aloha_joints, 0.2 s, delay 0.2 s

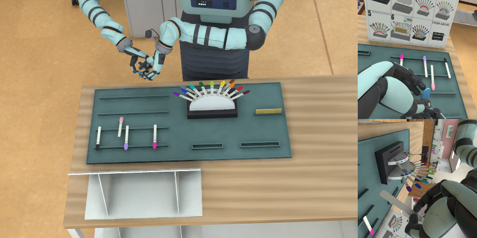R joints 22 83 -11 126 114 -37 -69, 472 -229 182, 74 19 -64, -13 98 15, 1, tips 14 28 91, 16 45 92, 6 37 56. L joints 101 15 -68 86 83 -84 172, 486 -223 217, 1 -80 -60, -80 -37 47, 16, tips 13 -25 104, 20 -53 105, 5 -54 105. Torso joints 216. Base. Camera 1625 192 1605, -56 -14 -82, -17 98 -6
[1.770, 0.259, -1.182, 1.509, 1.442, -1.472, 2.996, 0.20, 0.013, -0.025, 0.104, 0.020, -0.053, 0.105, 0.005, -0.054, 0.105, 0.377, 1.443, -0.191, 2.203, 1.991, -0.645, -1.203, 0.01, 0.014, 0.028, 0.091, 0.016, 0.045, 0.092, 0.006, 0.037, 0.056, 0.216, 0.000, 0.000, 0.000]

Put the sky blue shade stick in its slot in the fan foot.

[1.770, 0.241, -1.189, 1.491, 1.428, -1.467, 2.993, 0.20, 0.013, -0.026, 0.104, 0.019, -0.054, 0.105, 0.005, -0.054, 0.105, 0.376, 1.443, -0.191, 2.203, 1.991, -0.645, -1.203, 0.00, 0.015, 0.032, 0.089, 0.016, 0.043, 0.091, 0.006, 0.037, 0.056, 0.216, 0.000, 0.000, 0.000]
